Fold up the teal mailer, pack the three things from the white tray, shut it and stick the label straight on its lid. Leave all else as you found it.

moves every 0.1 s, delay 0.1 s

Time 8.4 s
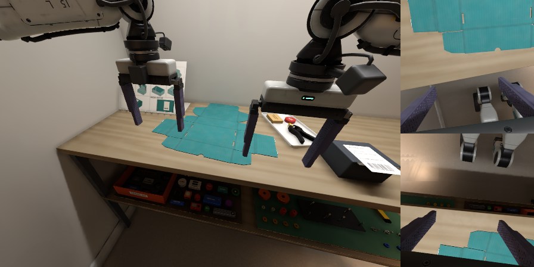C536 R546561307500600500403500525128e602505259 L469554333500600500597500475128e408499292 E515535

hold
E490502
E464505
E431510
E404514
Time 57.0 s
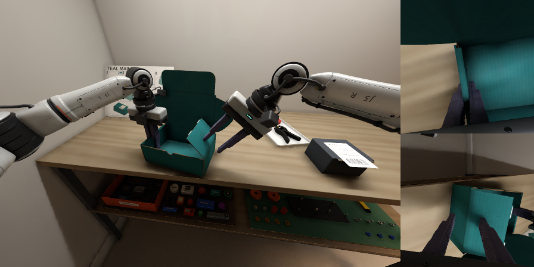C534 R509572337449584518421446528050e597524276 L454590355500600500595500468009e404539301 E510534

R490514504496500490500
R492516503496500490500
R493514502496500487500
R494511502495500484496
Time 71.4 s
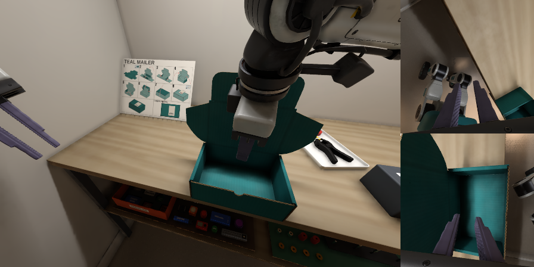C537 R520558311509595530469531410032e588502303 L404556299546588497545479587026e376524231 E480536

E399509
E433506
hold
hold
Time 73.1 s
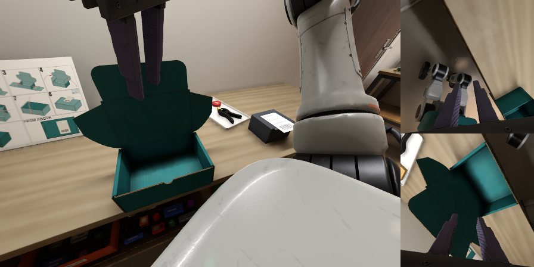C540 R474519313470589535450516415041e551489328 L381555241542588521495479598026e391523168 E450539

R500468537491534521500
R502476541490535520503
R505484544489535518500e515506502
R507490545488535517504e515508502
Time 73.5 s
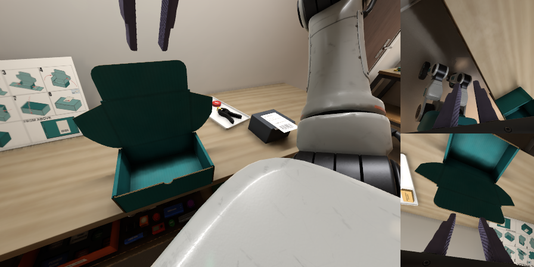C540 R475508329464585538416488448048e556491329 L381555241542588521495479598026e390523167 E450539

R510497546487536517500e514512505
R514504547487536516504e513514507
R517510547487536515500e514515507
R519515547487537514503
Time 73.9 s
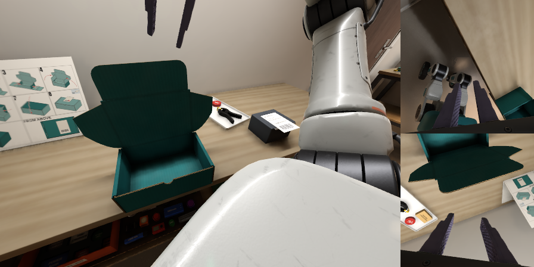C540 R481509352465585540410458511056e564497331 L381555241542588521495479598026e391523168 E450539

R521520545487537513500
R524525542487537511500
R527529540486538510500
R529533537486538509500
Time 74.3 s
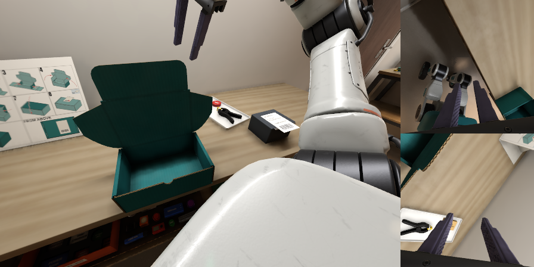C540 R492519371473588540441453565059e569506335 L381555241542588521495479598026e391523168 E450539

R531537533486538508500
R533540530485538507500e511517503
R534542526485538505500
R534543522486538504500
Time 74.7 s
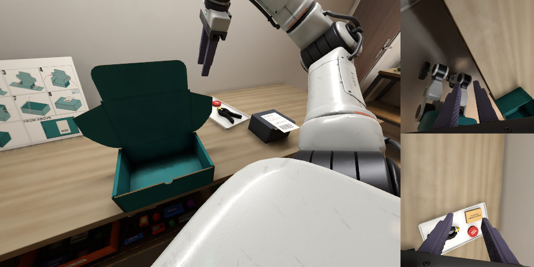C540 R504535383483593532487465593059e572512336 L381555241542588521495479598026e391523167 E450539

R535545517486538503500
R537547513485538502500
R537547509486538501500
R536547505486537499500
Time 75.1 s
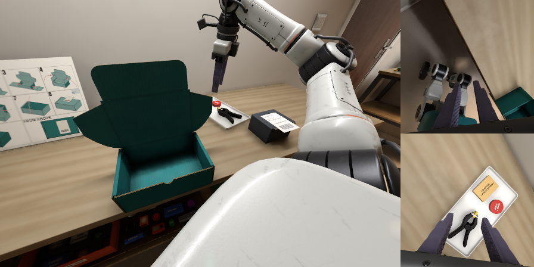C540 R522558391495599514550490586059e577523337 L381555241542588521495479598026e391523167 E450539

R532541501488533499500
R526533499490527499500
R515519499494515499500
hold
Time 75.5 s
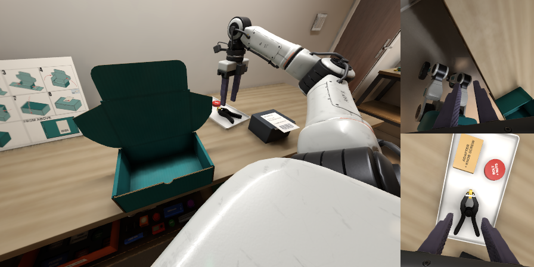C540 R533572391500600500579500562059e580528337 L381555241542588521495479598026e390523167 E450539

hold
hold
R499515502500495500500
R498529504500491500500
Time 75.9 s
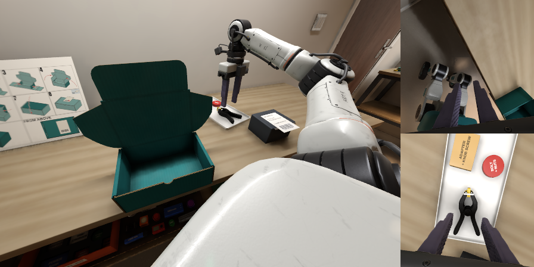C540 R533573391500600500579500562059e580528337 L381555241542588521495479598026e391523168 E450539

R499530503500493500500
R500523501501496500500
R500519500
R500516500
